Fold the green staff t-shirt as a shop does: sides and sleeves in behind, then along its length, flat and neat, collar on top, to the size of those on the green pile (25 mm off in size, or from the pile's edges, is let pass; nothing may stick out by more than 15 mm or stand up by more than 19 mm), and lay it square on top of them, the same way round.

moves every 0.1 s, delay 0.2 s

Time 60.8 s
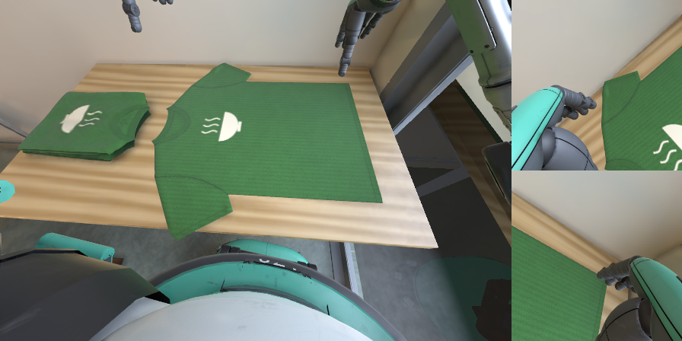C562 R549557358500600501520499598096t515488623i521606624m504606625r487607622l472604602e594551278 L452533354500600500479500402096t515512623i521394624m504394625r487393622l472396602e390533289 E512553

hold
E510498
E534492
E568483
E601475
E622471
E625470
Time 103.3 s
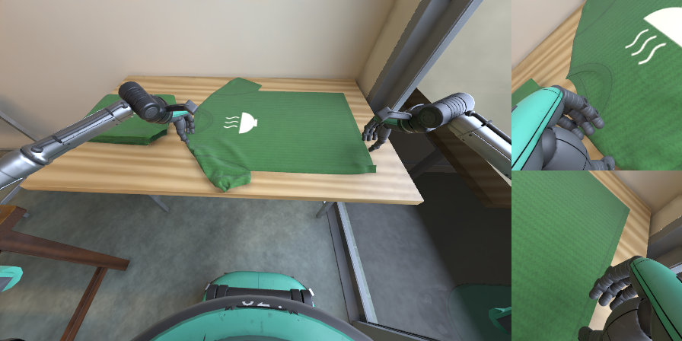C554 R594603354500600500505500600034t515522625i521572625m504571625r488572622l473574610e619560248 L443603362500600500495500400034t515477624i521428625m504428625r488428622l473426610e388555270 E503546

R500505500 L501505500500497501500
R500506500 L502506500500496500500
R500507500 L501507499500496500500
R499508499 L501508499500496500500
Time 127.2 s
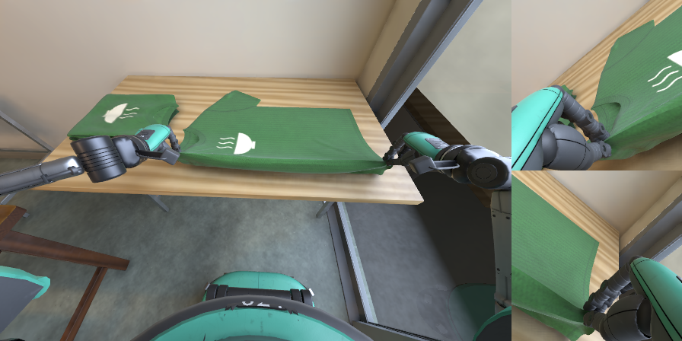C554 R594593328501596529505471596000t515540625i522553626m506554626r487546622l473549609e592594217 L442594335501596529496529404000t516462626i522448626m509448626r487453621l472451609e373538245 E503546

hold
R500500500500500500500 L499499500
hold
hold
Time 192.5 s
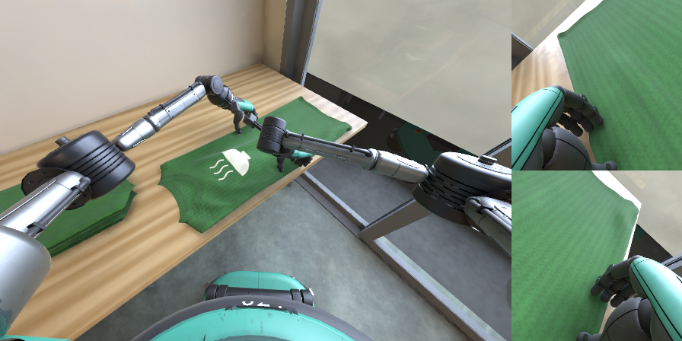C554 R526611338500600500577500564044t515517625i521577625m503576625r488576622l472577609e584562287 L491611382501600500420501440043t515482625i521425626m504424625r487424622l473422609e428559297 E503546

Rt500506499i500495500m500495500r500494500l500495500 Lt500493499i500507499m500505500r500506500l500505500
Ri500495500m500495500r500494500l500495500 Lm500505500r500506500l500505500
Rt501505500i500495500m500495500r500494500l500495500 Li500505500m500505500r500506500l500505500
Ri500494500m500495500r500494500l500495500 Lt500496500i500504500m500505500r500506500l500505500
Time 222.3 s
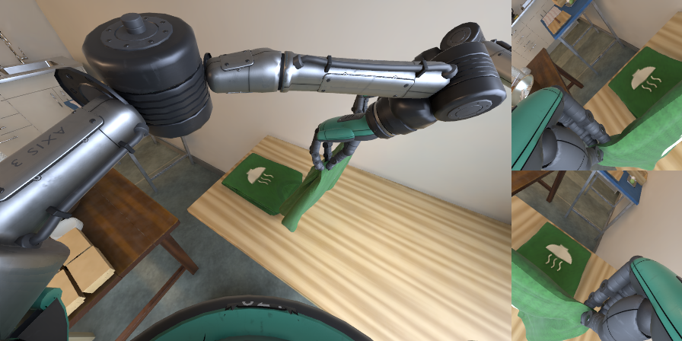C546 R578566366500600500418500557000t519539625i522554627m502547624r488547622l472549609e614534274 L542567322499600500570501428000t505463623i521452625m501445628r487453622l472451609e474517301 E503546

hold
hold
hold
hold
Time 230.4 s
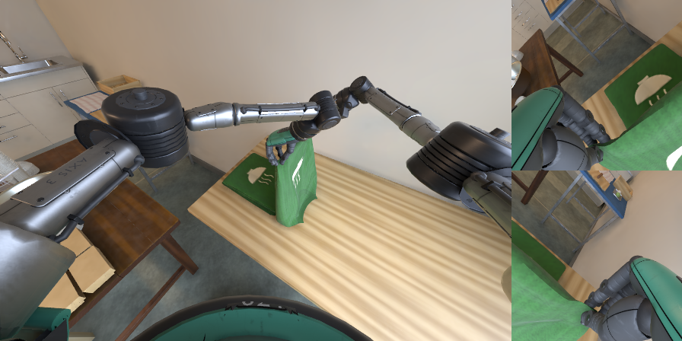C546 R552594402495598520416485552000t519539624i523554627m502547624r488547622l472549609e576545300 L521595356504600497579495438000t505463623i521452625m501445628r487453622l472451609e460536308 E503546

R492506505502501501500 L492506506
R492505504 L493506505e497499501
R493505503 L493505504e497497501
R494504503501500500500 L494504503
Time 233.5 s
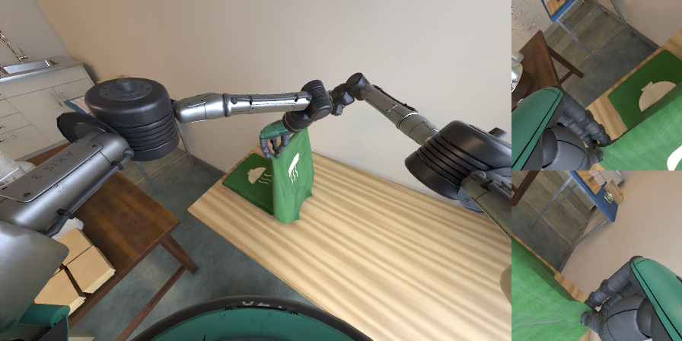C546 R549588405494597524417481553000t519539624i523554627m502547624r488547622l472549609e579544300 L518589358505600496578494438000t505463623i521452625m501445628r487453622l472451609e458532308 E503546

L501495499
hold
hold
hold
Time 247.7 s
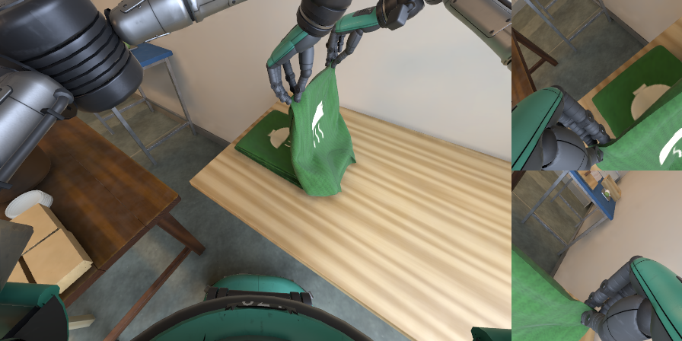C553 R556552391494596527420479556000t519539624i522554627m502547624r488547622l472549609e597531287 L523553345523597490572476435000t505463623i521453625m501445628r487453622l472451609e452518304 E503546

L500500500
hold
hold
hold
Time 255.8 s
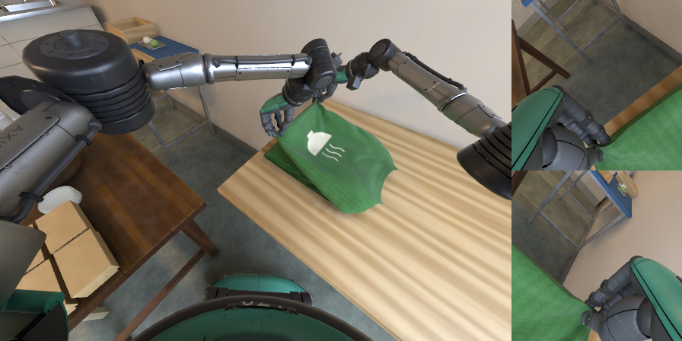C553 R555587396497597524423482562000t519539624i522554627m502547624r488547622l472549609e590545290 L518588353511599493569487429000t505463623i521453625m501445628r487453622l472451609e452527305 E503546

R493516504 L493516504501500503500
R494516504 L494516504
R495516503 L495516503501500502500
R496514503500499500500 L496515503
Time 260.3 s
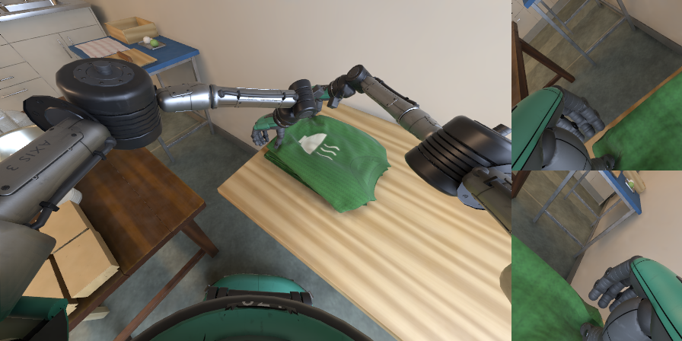C553 R550603400495598522423483562033t515523624i521572625m504572625r487570622l472569609e577550294 L513603357505600495570493429035t517478624i521428625m504429625r487430622l472430609e453534305 E503546

hold
Rt500497501
Rt500499501
Rt501500501
Rt501500501
R500499500t501500501 L500499500
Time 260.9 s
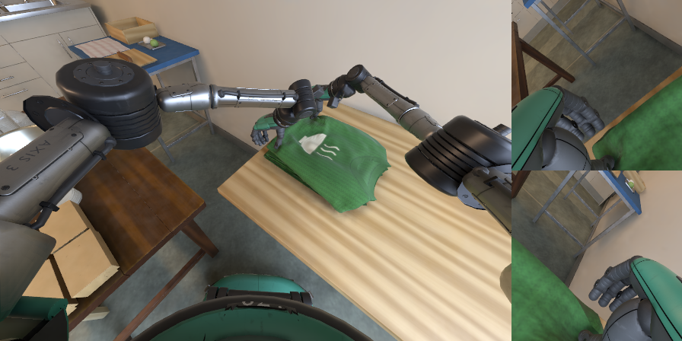C553 R550602400496598522423483562035t514520624i521570625m504570625r487571622l472572609e577550294 L513603357505600495570493429031t515476624i521430625m504430625r487429622l473428609e453534305 E503546

R500494500t501501501 L500494501
R500487500 L499487501
R500481500t500501500 L499482500
R500477500t500502499 L498481499
R501476499e508488500 L499480499e498487500
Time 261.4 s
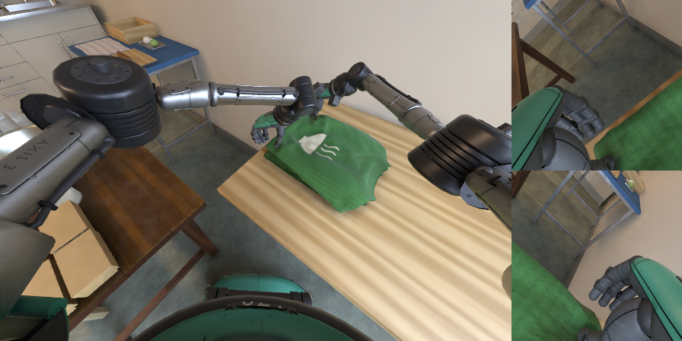C553 R550599400496598522423483562033t515521625i521570625m504570625r487571622l472572609e579548294 L513600357505600495570493429031t515476624i521430625m504430625r487429622l473428609e452532305 E503546

R502475499e509486500 L500478499500501500500
R507474496498500500500t500501500e510487499 L502477496500503500500
R513473494497500500500e511488498 L503477493499504500500
R519472491497499499500 L504476491500505500500
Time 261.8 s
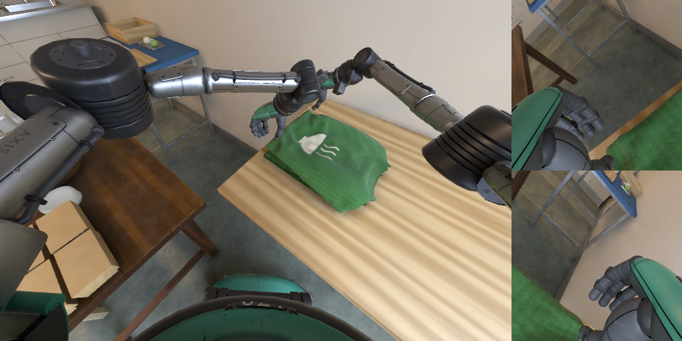C553 R550590400496598522423483562032t515523624i521570625m504570625r487571622l472572609e582543294 L513592357505600496569493428031t515476624i521430625m504430625r487429622l473428609e450528305 E503546

R523474489496499499500 L506475488500507500500
R526477487496500499500 L509477485500509500500
R527482487495500499500 L510479483500510500500
R527486487496500499500 L511482482500510500500
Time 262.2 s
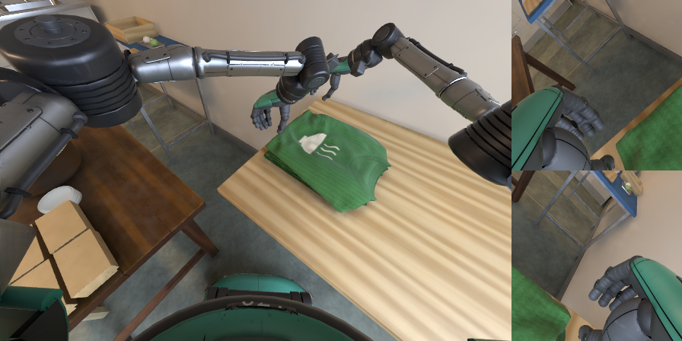C553 R558579396497599516423487562031t515524624i521570625m504570625r487571622l472572609e588538292 L515582352505600495563493422031t515476624i521430625m504430625r487429622l473428609e448523304 E503546

R526489487496500499500 L510483483500509500500
R526491486496500499500 L511486483499509500500
R527491485496500499500 L511487482499508500500e501489498
R528492485497500499500 L512488481500508500500e502490498
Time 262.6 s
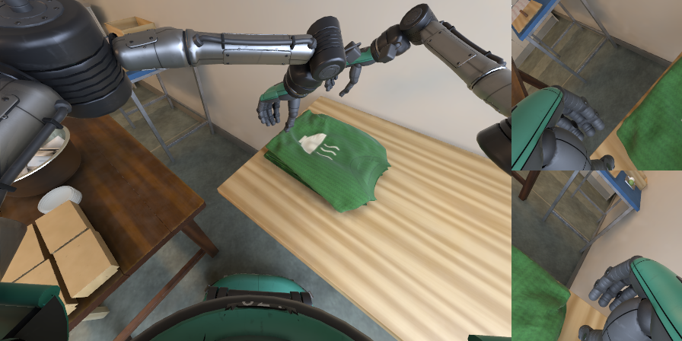C553 R569573390498599511423492563031t515524624i521570625m504570625r487571622l472572609e594536289 L519574345504600495552493415031t515476624i521430625m504430625r487429622l473428609e447519304 E503546

R528493485497500500500 L512489481500508500500
R527495484497500500500 L513490481500508500500
R527496484496500499500 L513492481500507500500
R527496485497500499500 L513493481500507500500
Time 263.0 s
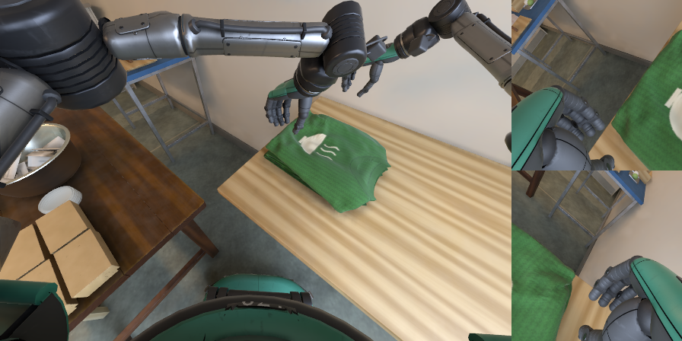C553 R581571384499600507423495563031t515524624i521570625m504570625r487571622l472572609e599535285 L524570338503600494541493409031t515476624i521430625m504430625r487429622l473428609e448516304 E503546

R525496486497500500500 L512495482500507500500
R523498486497501500500 L511496483500506500500
R522499487 L511497484500505500500
R519499489498500499500e507497493 L510497486500505500500
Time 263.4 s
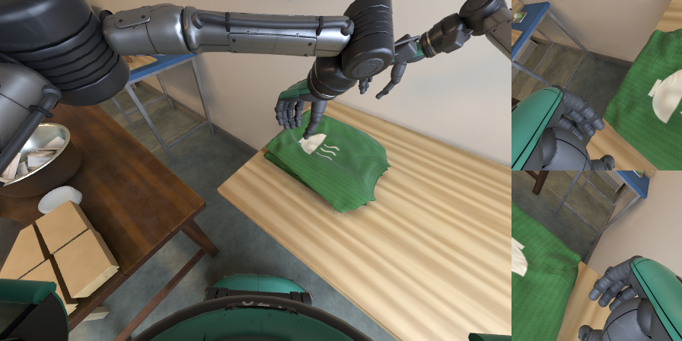C553 R591569378499600502423498563031t515524624i521570625m504570625r487571622l472572609e603534282 L529568330502600494532493406031t515476624i521430625m504430625r487429622l473428609e450515303 E503546

R516499491e506495495 L508498488499504500500
R509499495499500500500 L504499493
R504499498 L501500498500501500500
hold
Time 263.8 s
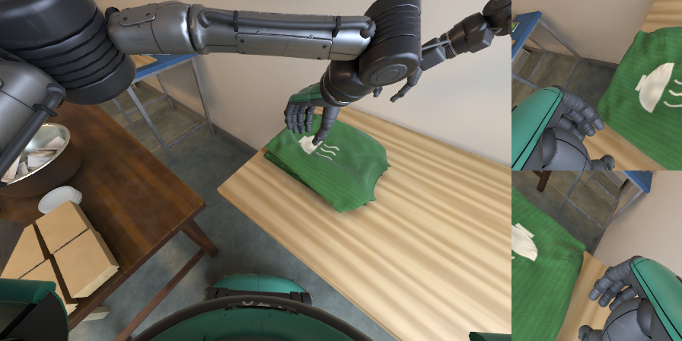C553 R599569373500600500423500564031t515524624i521570625m504570625r487571622l472572609e606533280 L533567325502600493526493404031t515476624i521430625m504430625r487429622l473428609e452515303 E503546

hold
R504500493 L502500498500502500500
R508500487 L506501496500505500500e503497499
R512500482501501501500 L509502494500507500500
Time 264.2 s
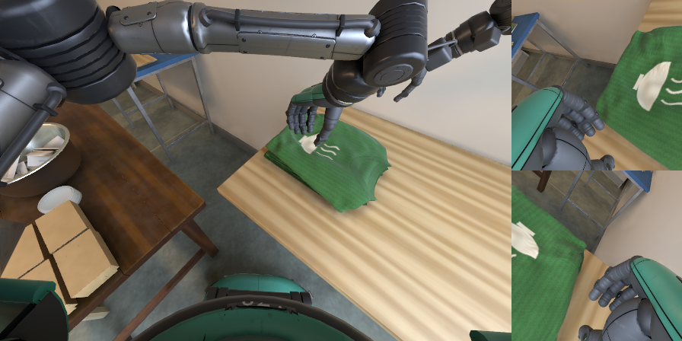C553 R599569373500600500423500564031t515524624i521570625m504570625r487571622l472572609e607533279 L533566325502600494526493404031t515476624i521430625m504430625r487429622l473428609e452515303 E503546

R512499480 L509502493501508500500
R514500477 L510504493501509500500
R513499475500500501500 L511504493501510500500
R514499473501501501500 L512505493501511500500
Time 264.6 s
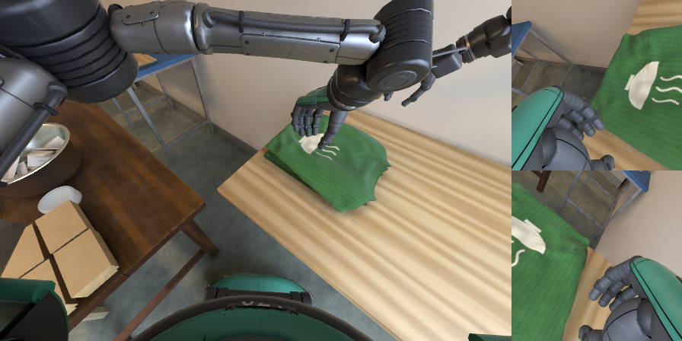C553 R604569366499600501424499564031t515524624i521570625m504570625r487571622l472572609e614535270 L536568322501600494516494401031t515476624i521430625m504430625r487429622l473428609e453514303 E503546

R514499472501501501500 L513505492501511500500
R514500470501501502500 L514506492501511500500
R512499469 L514507492501512500500
R511500468501501502500 L514508492500512500500
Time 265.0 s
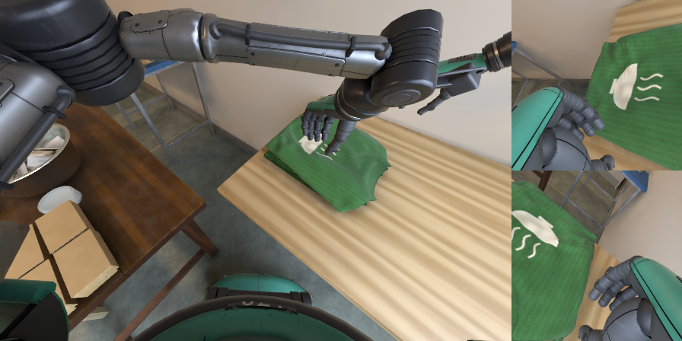C553 R610569355498600503424497565031t515524624i521570625m504570625r487571622l472572609e622536258 L541570320500600495501495400031t515476624i521430625m504430625r487429622l473428609e456516303 E503546

R509500468 L515508492501512500500
R508499469501501502500 L515509492501512499500
R506499469501501502500 L516510491501513499500
R504502469501501502500 L515511492501513499500e504517502
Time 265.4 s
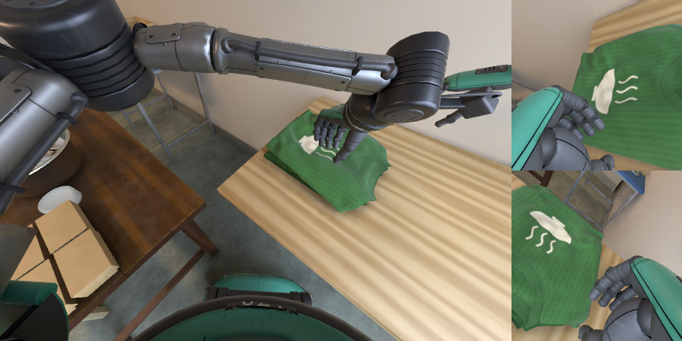C553 R614569342496600504425494566031t515524624i521570625m504570625r487571622l472572609e627534243 L547573316499600496484496401031t515476624i521430625m504430625r487429622l473428609e458518303 E503546

R502505469501501502500 L515512493501512500500e507517501
R501508469501501502500 L515513493501511500500e506520501
R500510468501501502500 L515513493501511500500e508521500
R499513468501501502500 L515514494501511499500
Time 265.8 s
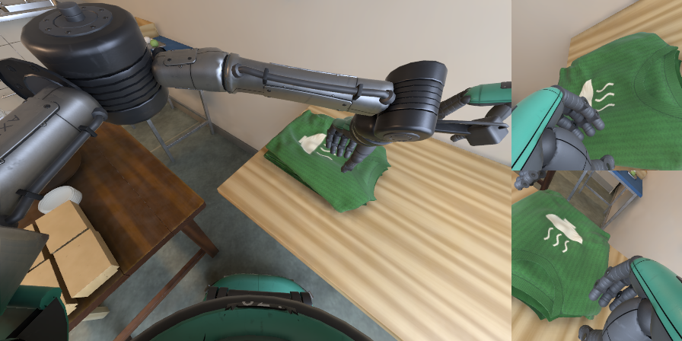C553 R616571330494600506427491567031t515524624i521570625m504570625r487571622l472572609e629530229 L554578313499600498466497406031t515476624i521430625m504430625r487429622l473428609e461524303 E503546

R498514469501501502500e497491468 L515514495501510499500
R496516471501501502500 L514515495501510499500e506516499
R495516472502501502500 L514515495500509499500e505522499
R494516474 L513514496500509499500e505519498
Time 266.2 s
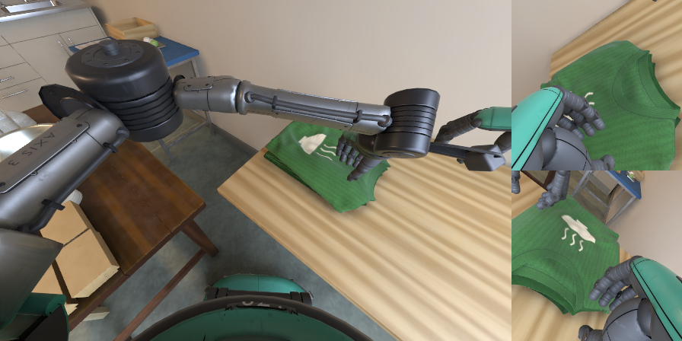C553 R615576317491599508428488568031t515524624i521570625m504570625r487571622l472572609e628526215 L560584311499600499452498412031t515476624i521430625m504430625r487429622l473428609e463531303 E503546

R493516475501501502500 L512515496501508500500e506519497
R493515478501501502500 L511513496501507500500e505520496
R493514479 L510513496501506499500
R493512482501500501500 L508511498500505499500
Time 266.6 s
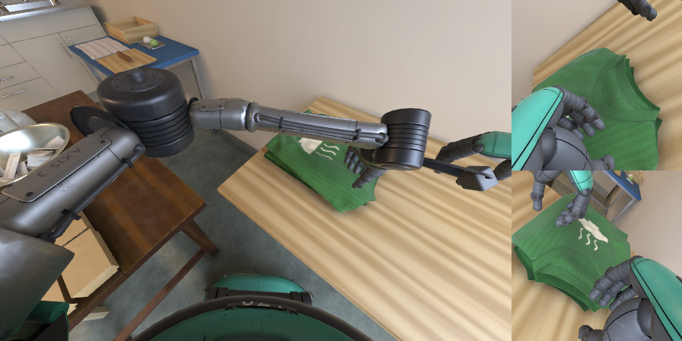C553 R613583307489599511429485569031t515524624i521570625m504570625r487571622l472572609e625523205 L565590309499600500442499419031t515476624i521430625m504430625r487429622l473428609e466539302 E503546

R494510485501501501500 L507510499500505499500
R496506492 L504505499
hold
R500500500
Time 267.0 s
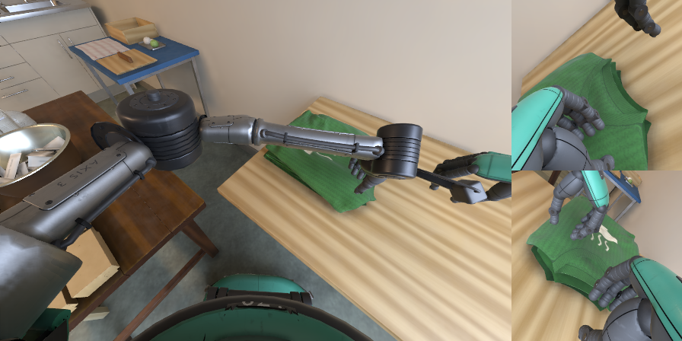C553 R610588300488599512430483570031t515524624i521570625m504570625r487571622l472572609e623521200 L569594308500600500436500423031t515476624i521430625m504430625r487429622l473428609e467542301 E503546

L500500500
L500499500
R500496499 L500496500e500504498
R500490499e501494499 L500490500501500500500e500506495
R500483500e501487498 L499484499e500502491
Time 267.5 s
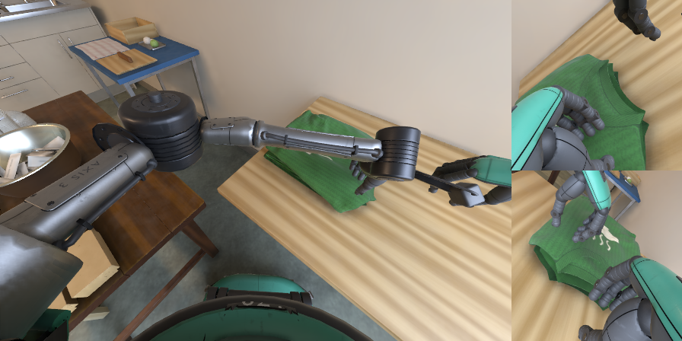C553 R610588300488599512430483570031t515524624i521570625m504570625r487571622l472572609e623521200 L569594308500600500436500423031t515476624i521430625m504430625r487429622l473428609e467543301 E503546

R500477500501500500500e502481499 L499478499e500496489
R500473499e502477498 L499473499e500492488
R499471499e502476499 L499472499e501489489
R500473500e502477499 L500473500e501487490
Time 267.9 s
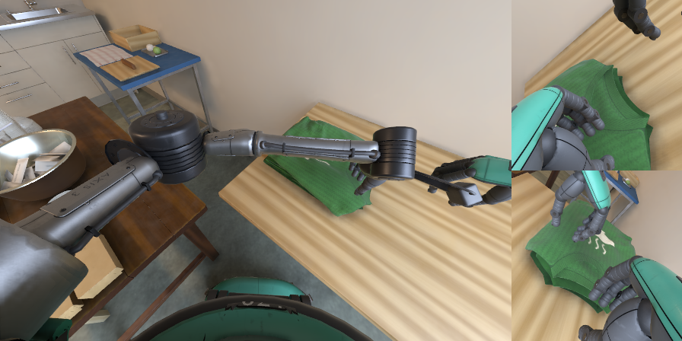C552 R610588303488598513430482569031t515524624i521570625m504570625r487571622l472572609e624522202 L569594311501600501436501423031t515476624i521430625m504430625r487429622l473428609e467550300 E503546

R500476500e502478500 L500477501e501486491
R500478500e502478500 L500479500500500501500e501486491
R500478500e502478501 L500479500e501485491
R500478500e502478501 L500478499e501485492
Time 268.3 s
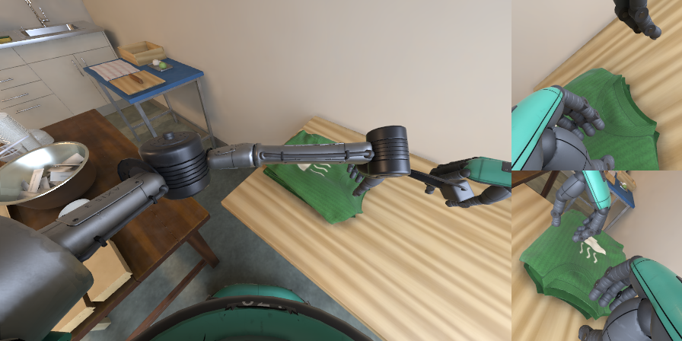C550 R610587306488598513430482569031t515524624i521570625m504570625r487571622l472572609e625523205 L569594315501600501436501423031t515476624i521430625m504430625r487429622l473428609e467555300 E503546

R500480500e502479501 L499480500e500485493
R499481500e502479501 L499481500e500486493
R499480501e501479501 L500480501e500486492
R500479500e501478501 L500479500e501486492
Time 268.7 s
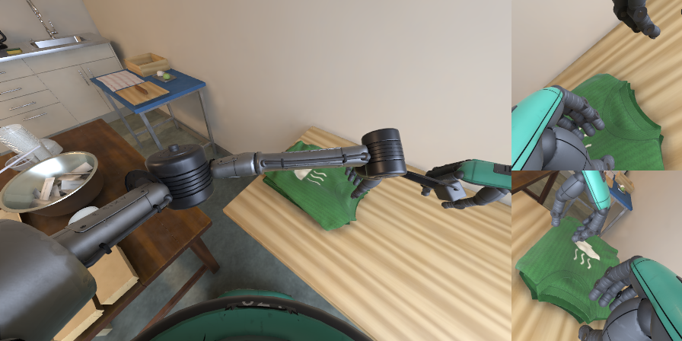C548 R610588309488598513430482569031t515524624i521570625m504570625r487571622l472572609e625524208 L569595318500600501436501423031t515476624i521430625m504430625r487429622l473428609e468558299 E503546

R500479500e501478501 L500480499e501486492
R500478500e501477501 L500479499e501487492
R500479500499500500500e501478502 L500480500499500500500e502489491
R500483500e501479502 L499484500e502491490
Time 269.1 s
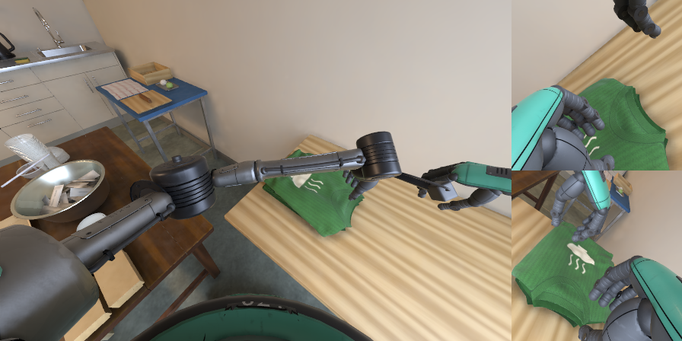C547 R610589311488598513430482569031t515524624i521570625m504570625r487571622l472572609e626525210 L570596320500600501436501423031t515476624i521430625m504430625r487429622l473428609e469562298 E503546

R499488500e501480503 L499488500e501493490
R500494500e501487502 L500494500e502500491
Le502504494
hold
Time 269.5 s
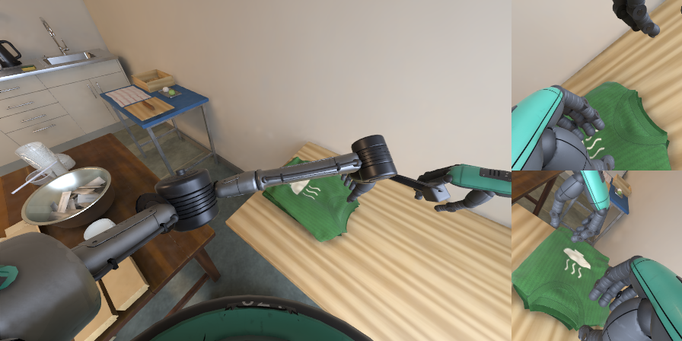C546 R610592313488599512430483570031t515524624i521570625m504570625r487571622l472572609e626526213 L569598321500600500436500423031t515476624i521430625m504430625r487429622l473428609e470568296 E503546

hold
hold
hold
B499499495
